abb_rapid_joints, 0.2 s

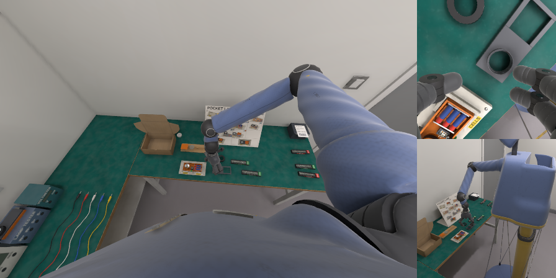R joints 79 23 -121 115 -64 -23 -26, 514 -72 61, -1 -5 -100, -90 -44 3, 61, tips 0 -42 169, 15 42 171, -15 42 171. Torso joints 889. Base. Head -5 55. Camera 130 -11 934, 57 -5 -82, -9 -100 0
MoveAbsJ [79.2,23.0,-121.2,115.1,-64.4,-23.4,-25.8], vmax, fine, tool0;
g_MoveTo 61.3;
Set_thumb [0.0,-42.0,169.4];
Set_index [15.2,41.8,170.7];
Set_middle [-15.2,41.9,170.7];
Set_torso [889.3];
Set_base [0.0,0.0,0.0];
Set_head [-5.0,55.0];

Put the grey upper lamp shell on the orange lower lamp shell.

MoveAbsJ [77.3,28.7,-120.0,116.8,-63.1,-25.6,-10.7], vmax, fine, tool0;
Set_thumb [0.0,-42.8,169.5];
Set_index [15.2,42.2,170.7];
Set_middle [-15.2,42.3,170.8];
Set_torso [891.4];
